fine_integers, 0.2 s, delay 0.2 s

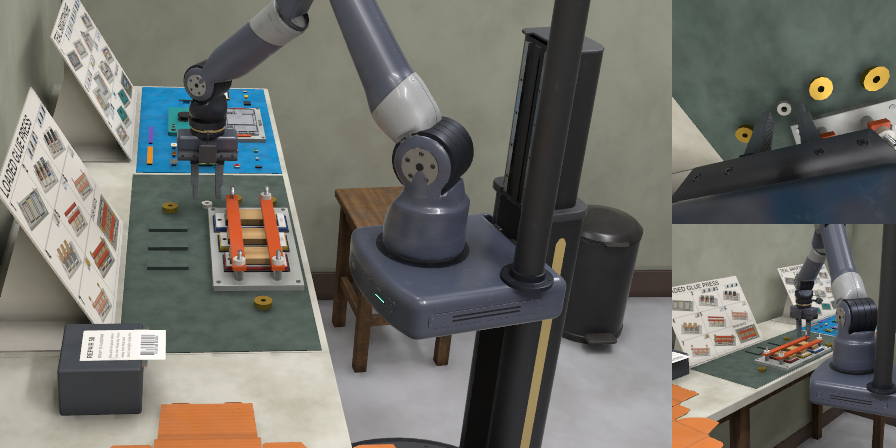R 359 -331 32, -1 1 -100, -97 24 1, 32. Base. Camera 871 1489 900, -36 -82 -44, -93 36 7
35876,-33120,3186,19359,-24729,-136,3152,0,0,0

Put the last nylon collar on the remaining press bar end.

35778,-33130,1455,19366,-24733,-137,3152,-2,8,0
